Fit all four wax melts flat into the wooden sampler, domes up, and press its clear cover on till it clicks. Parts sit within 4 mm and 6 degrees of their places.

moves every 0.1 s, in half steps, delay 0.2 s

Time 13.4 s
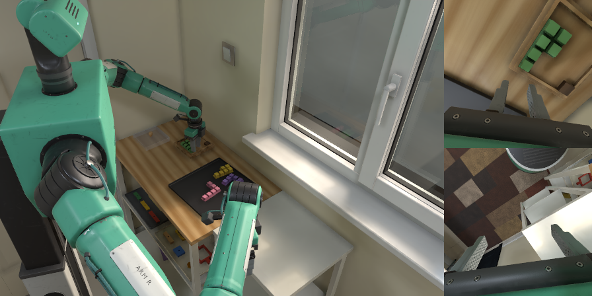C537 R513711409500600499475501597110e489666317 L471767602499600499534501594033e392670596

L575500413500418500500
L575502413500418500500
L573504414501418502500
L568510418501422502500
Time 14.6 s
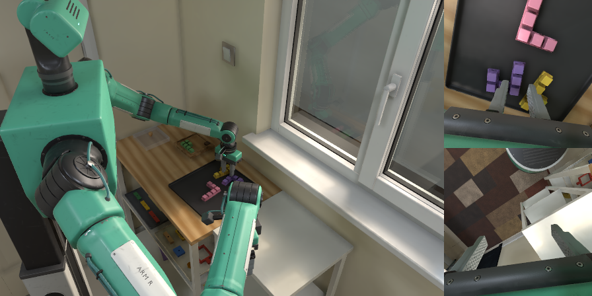C537 R513711410500600499475501597110e489666317 L505770564499600501420499560033e417693577

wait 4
L499508498
L501516497
L502524496
L504528495500498500500
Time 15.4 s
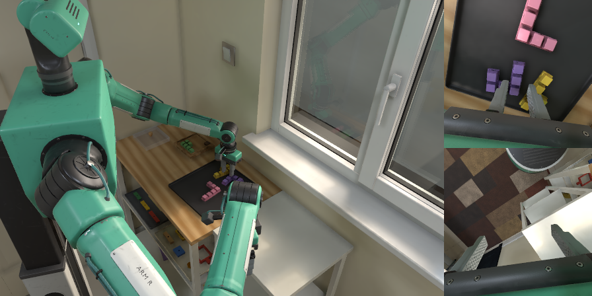C537 R513711409500600499475501597110e489666317 L505771564499600500420499560033e418694576

L501526497
L498520497500500500500
L498512497
L499506496
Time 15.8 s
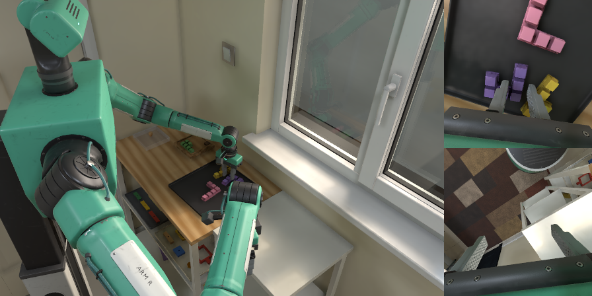C537 R513711409500600499475501597110e489666317 L505776564499600500420499559033e419696574

hold
hold
L498500497500500500482
hold
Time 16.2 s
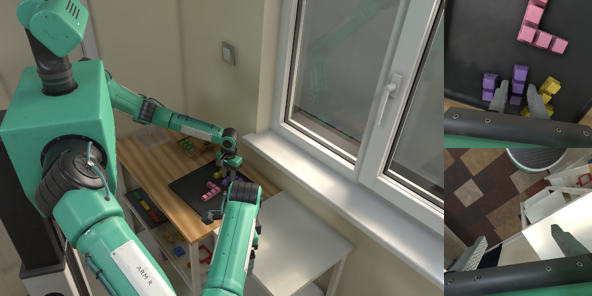C537 R513711409500600499475501597110e489666317 L505777564499600500420499560033e419696574

hold
hold
L499500498500500500496
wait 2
L498492497
L497482499
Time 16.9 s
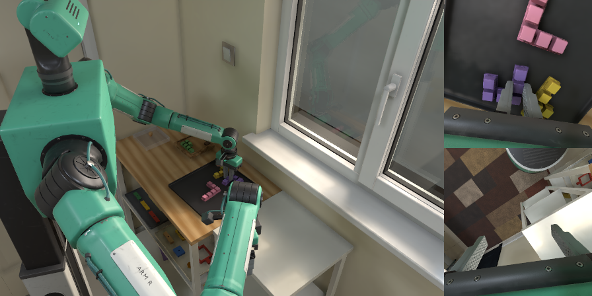C537 R513711409500600499475501597110e489666317 L505777564499600500420499560018e419696574

L493464507500508500500
L487450520500520500500
L475450545500536500500e471454547
L462460566500554500500
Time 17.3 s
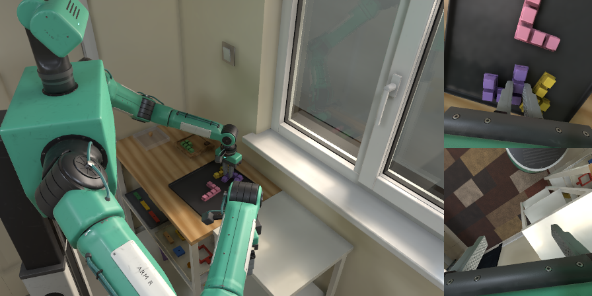C537 R513711409500600499475501597110e489666317 L504770566499600500424499565018e417693578

L452476584500568500500
L447490591500576500500
L444498598500580500500
L443500596502580499500
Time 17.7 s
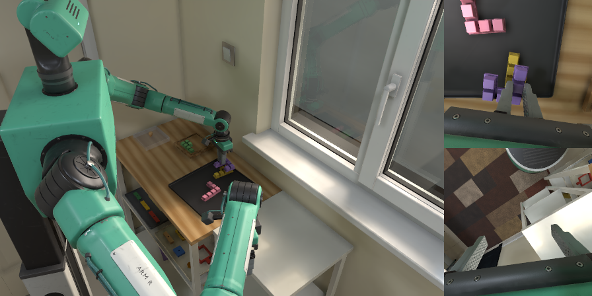C537 R513711410500600499475501597110e489666317 L495765584499600500462499592018e408682588

L443500596502580499500
L443502596500580500500
L445504595501580502500
L445508595501580502500
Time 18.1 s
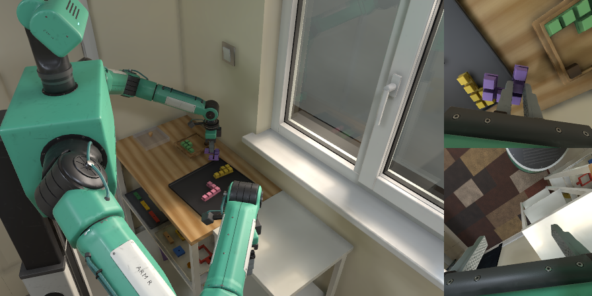C537 R513711409500600499475501597110e489666317 L483765605500600500520500598018e399673594

L449510586501574502500
L457508573500564500500
L469506551500546500500
L479504530500528500500
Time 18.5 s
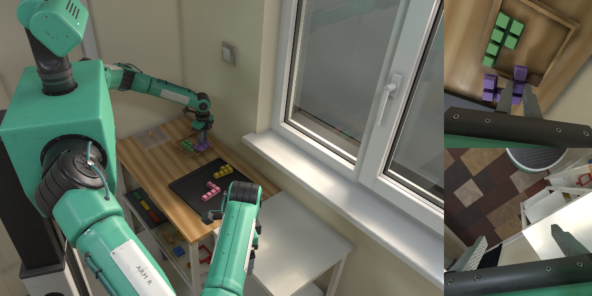C537 R513711410500600499475501597110e489666317 L473767624499600501567500574018e395668597

L489502509501514502500
hold
hold
hold
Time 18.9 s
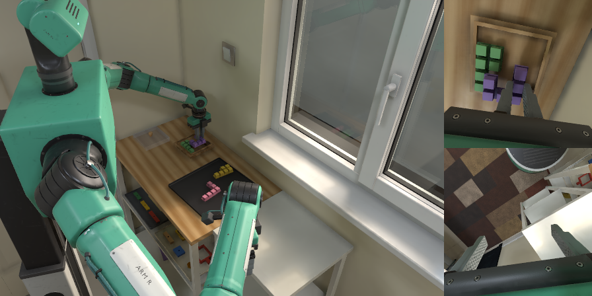C537 R513711409500600499475501597110e489666317 L471767629499600501576500565018e395668597

hold
L499502496
L499508496
L499512496502502499500
L499514496
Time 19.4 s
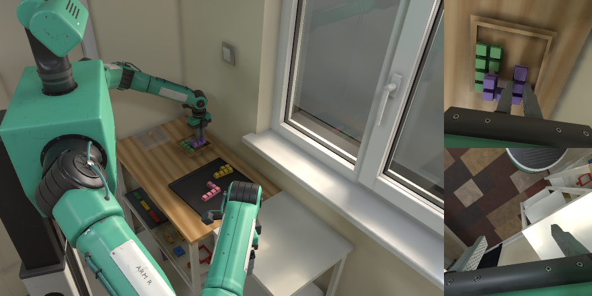C537 R513711409500600499475501597110e489666317 L471768629499600501576501565018e395668597

L499514496
L498514497
L498512497
L498510497
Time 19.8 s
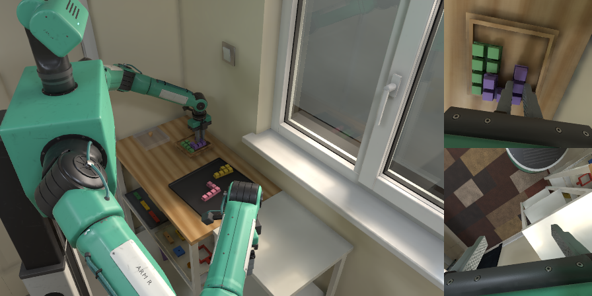C537 R513711409500600499475501597110e489666317 L471771629499600501577500564018e396670596

L498508497
L498506497
hold
L498502497
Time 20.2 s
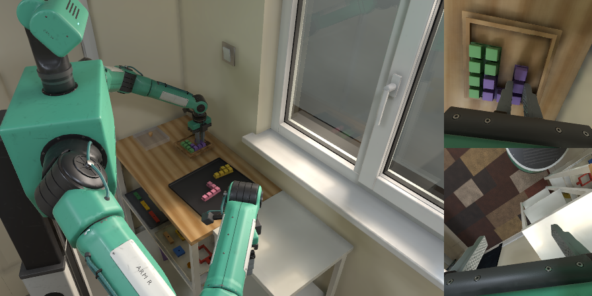C537 R513711410500600499475501597110e489666317 L471774629499600501577500564018e397672595

hold
L498502497500500500500
hold
hold
L498498497
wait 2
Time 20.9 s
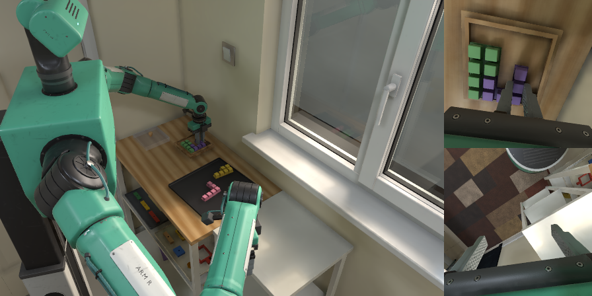C537 R513711409500600499475501597110e489666317 L471774629499600501577500564018e397672595

hold
L498500497502500499510
hold
L498498497500500500500
hold
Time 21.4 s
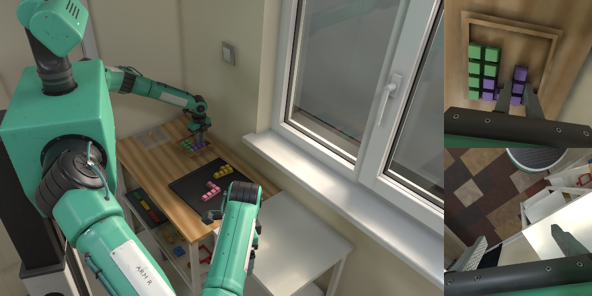C537 R513711409500600499475501597110e489666317 L471774629500600502577499564028e397671595

hold
L501494497
L502486492500502500500
L504474483500506500500
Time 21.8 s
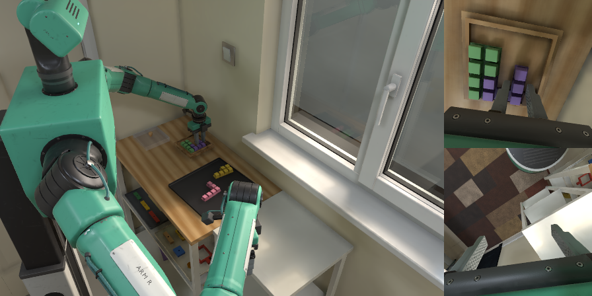C537 R513711410500600499475501597110e489666317 L471774629500600501577500564028e397671595

L505470471500516500540
L509474449500528500540
L516482425500538500540
L523490407500548500529
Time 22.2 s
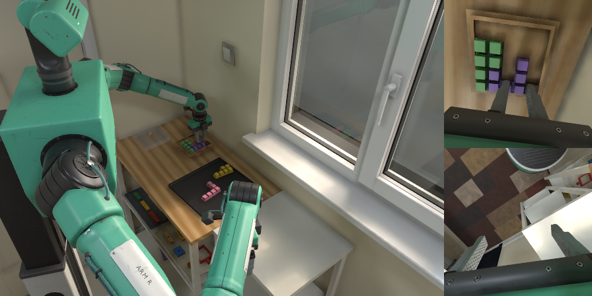C537 R513711410500600499475501597110e489666317 L472768623500600501584500555051e394668597

L525498395500556500500
L526500390500560500500
L525500391500560500500
L523500392500558500500
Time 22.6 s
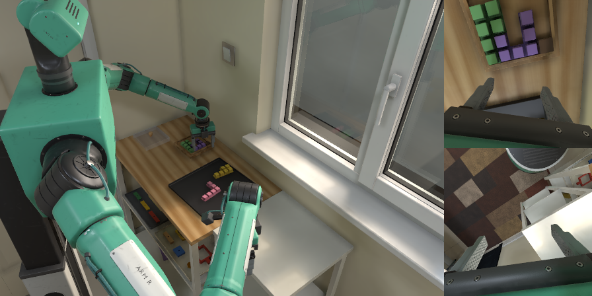C537 R513711409500600499475501597110e489666317 L477767602500600501598500518080e395669596

L525500391500558500500
L525500391500558500500
L525502391500558500500
L525504391501558502500
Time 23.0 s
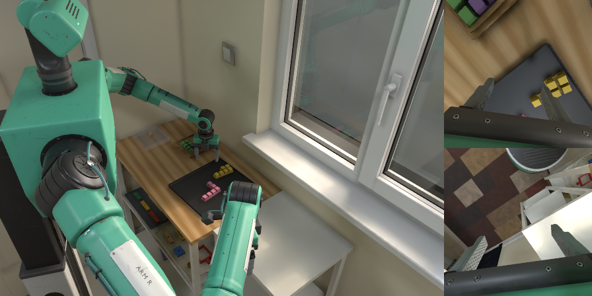C537 R513711409500600499475501597110e489666317 L482767580501600501597500475080e400674594

L522506395499554503500
L520508406499548503500
L514508426499540503500
L509506449498526501500
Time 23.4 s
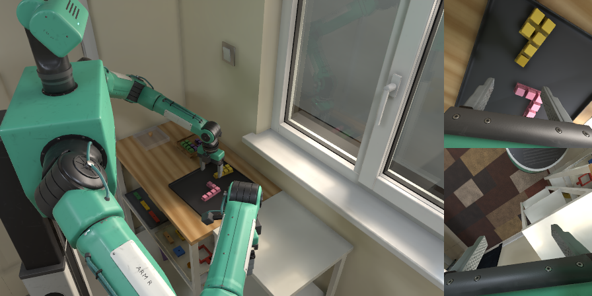C537 R513711409500600499475501597110e489666317 L487768558500600501579501439080e409681589

L505504471500514500500
hold
L498500494500502500500
hold
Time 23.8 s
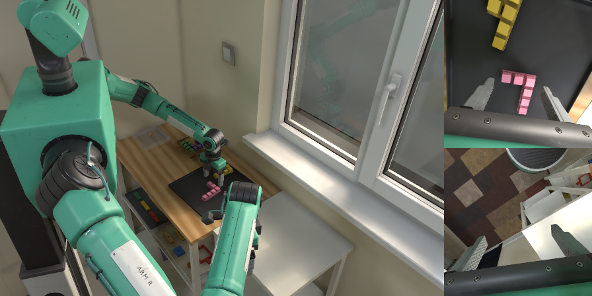C537 R513711410500600499475501597110e489666317 L489769551499600501570501429080e412683587

hold
L499508498
L499516498
L498526497
L496530498
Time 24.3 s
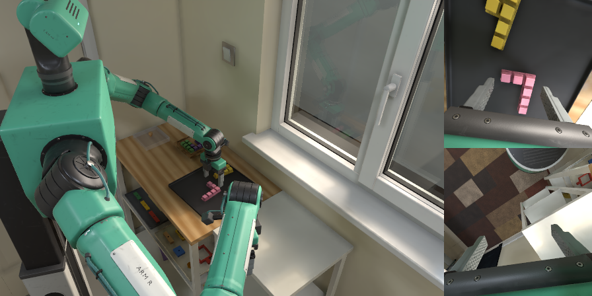C537 R513711409500600499475501597110e489666317 L489770551499600501570501429080e413683586

L496530498
L498522497
L498512497
L498506497
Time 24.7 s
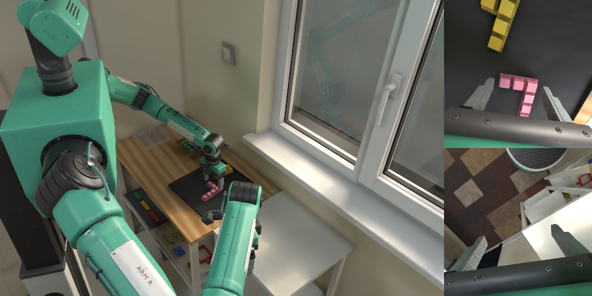C537 R513711409500600499475501597110e489666317 L488776551499600501570501429080e413686584

hold
hold
L501500497500500500483
hold
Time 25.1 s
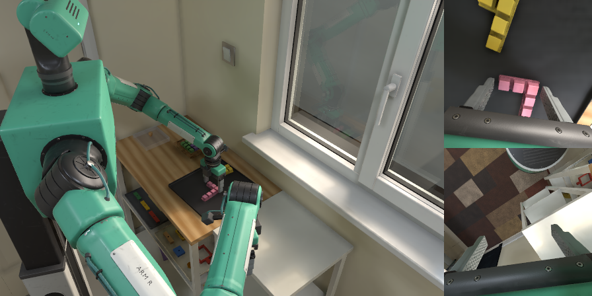C537 R513711409500600499475501597110e489666317 L488777551499600501570501429080e413686584

hold
hold
L498502497
L498502497500500500496
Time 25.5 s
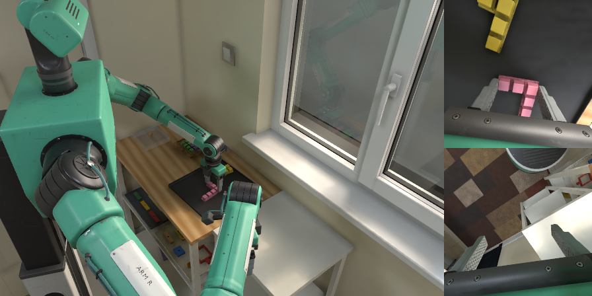C537 R513711409500600499475501597110e489666317 L489777551499600500570501429066e413686584

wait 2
L498494497
L497484499500500500500
L495466508500496500500
L489454519500490500500e478464529
L479450537500478500500
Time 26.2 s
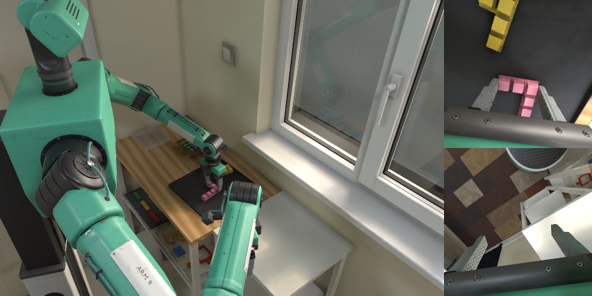C537 R513711409500600499475501597110e489666317 L488775551499600500570501429066e412684586

L469458558498468501500
L460474578498460501500
L455488592500454500500
L453498597500450500500
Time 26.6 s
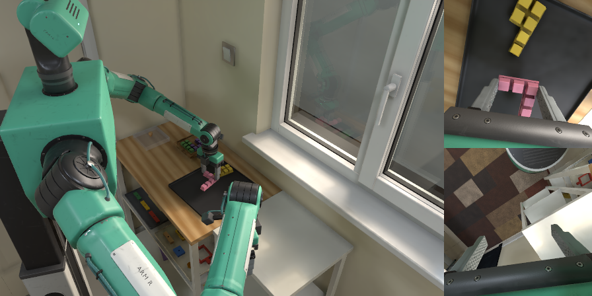C537 R513711409500600499475501597110e489666317 L484765562499600500582501443066e404675592

L453500597500448500500
L452500595500450500500
L452500595500450500500
L452500595501450502500
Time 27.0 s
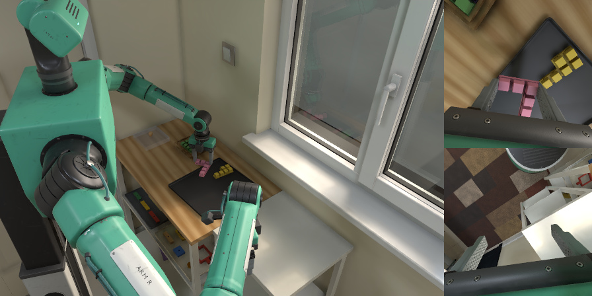C537 R513711410500600499475501597110e489666317 L474765583499600499597501477066e393667597

L451502594501450502500
L452502595500450500500
L452502595500450500500
L452504595502450499500
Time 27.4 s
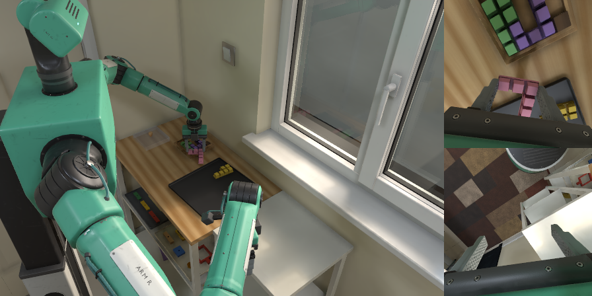C537 R513711409500600499475501597110e489666317 L465765604499600499599501514066e386660599

L453508593503452501500
L458508582501456502500
L462508570501462502500
L473508546502474499500e513514498
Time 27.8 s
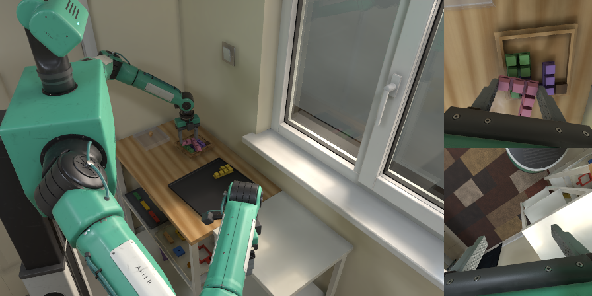C537 R513711409500600499475501597110e489666317 L455766625499600500587501548066e383657600

L484504527502484499500
L495500510
L497500499500498500500
hold
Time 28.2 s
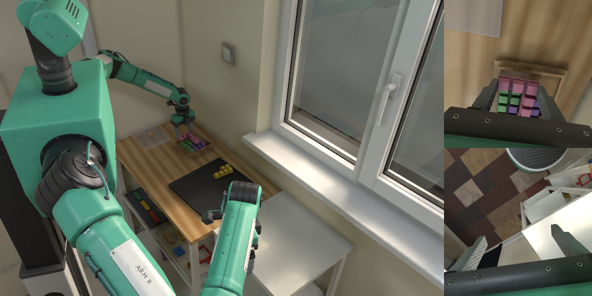C537 R513711410500600499475501597110e489666317 L450767635500600500578500563066e383657600

hold
L498502494
L498508494
L498512494500498500500
L498514497
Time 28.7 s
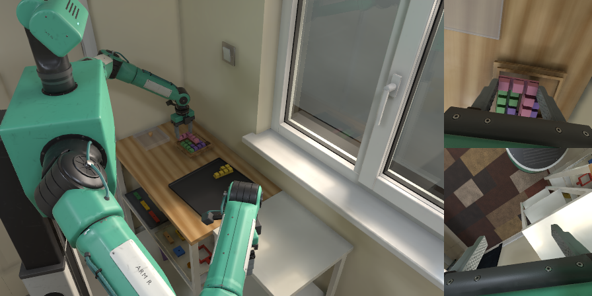C537 R513711409500600499475501597110e489666317 L450768635500600500577500563066e383657600

L498514497
L499512496
L499512496
L499510496
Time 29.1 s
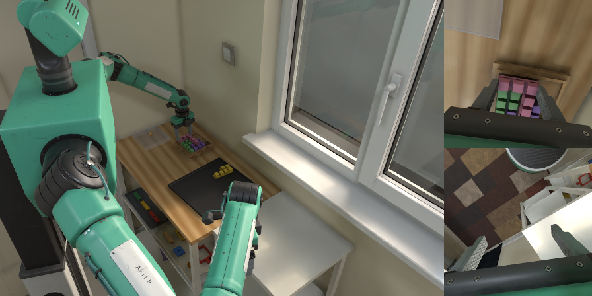C537 R513711410500600499475501597110e489666317 L450771635500600499577501564066e384659599

L497508495
L498506497
L498504497
hold
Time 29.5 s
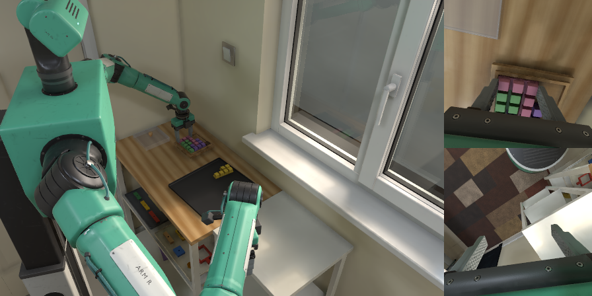C537 R513711410500600499475501597110e489666317 L450773635500600500577501564066e385661599

L499502496
hold
hold
L499502496500500500510
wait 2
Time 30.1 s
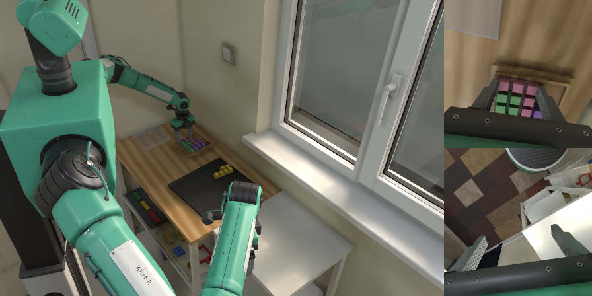C537 R513711409500600499475501597110e489666317 L450774635499600500577501564066e385661599

hold
L498494497
L498490497
L500482493
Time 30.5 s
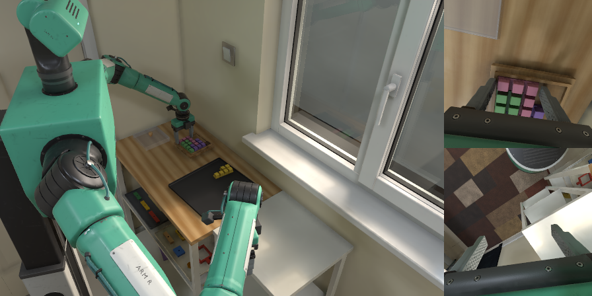C537 R513711410500600499475501597110e489666317 L450774635499600500577501564076e385661599

L506474487
L520472475500502500529
L535476458
L547484441502504499500
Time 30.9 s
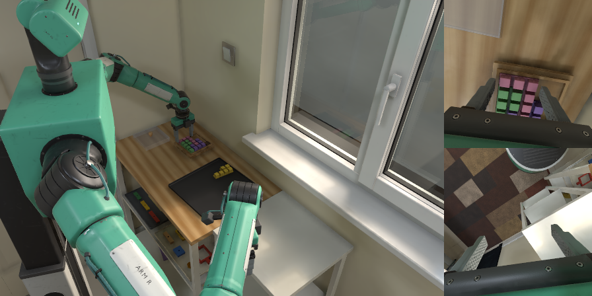C537 R513711409500600499475501597110e489666317 L451770633499600500577501564076e384659600

L559492426502506499500
L565496417500506500500
L569498415500506500500
L567500416500506500500
